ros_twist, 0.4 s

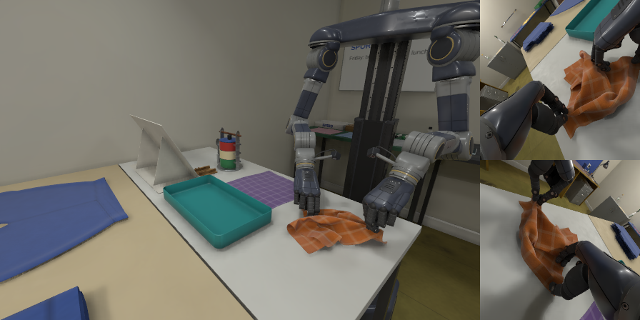R 474 -23 15, 0 0 -100, 80 60 0, 41, tips 15 17 124, 24 73 125, 6 73 125, -10 40 66, -22 39 60. L 493 155 53, 0 0 -100, -94 35 0, 0, tips 15 -34 123, 23 -44 124, 5 -41 122, -10 -43 56, -22 -42 51. Base. Camera 1085 233 399, -70 -64 -32, -68 74 0

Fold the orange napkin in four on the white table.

right_twist: {linear: {x: -0.001, y: 0.001, z: -0.001}, angular: {x: 0.00, y: 0.00, z: 0.00}}
right_gripper: {position: 0.020}
right_thumb: {thumb_x: 0.000, thumb_y: 0.006, thumb_z: 0.000}
right_index: {index_x: 0.000, index_y: -0.012, index_z: 0.000}
right_middle: {middle_x: 0.000, middle_y: -0.012, middle_z: 0.000}
right_ring: {ring_x: 0.000, ring_y: 0.000, ring_z: 0.000}
right_little: {little_x: 0.000, little_y: 0.000, little_z: 0.000}
left_twist: {linear: {x: 0.000, y: 0.000, z: 0.000}, angular: {x: 0.00, y: 0.00, z: 0.00}}
left_gripper: {position: 0.000}
left_thumb: {thumb_x: 0.000, thumb_y: 0.000, thumb_z: 0.000}
left_index: {index_x: 0.000, index_y: 0.000, index_z: 0.000}
left_middle: {middle_x: 0.000, middle_y: 0.000, middle_z: 0.000}
left_ring: {ring_x: 0.000, ring_y: 0.000, ring_z: 0.000}
left_little: {little_x: 0.000, little_y: 0.000, little_z: 0.000}
cmd_vel: {linear: {x: 0.000, y: 0.000}, angular: {z: 0.000}}
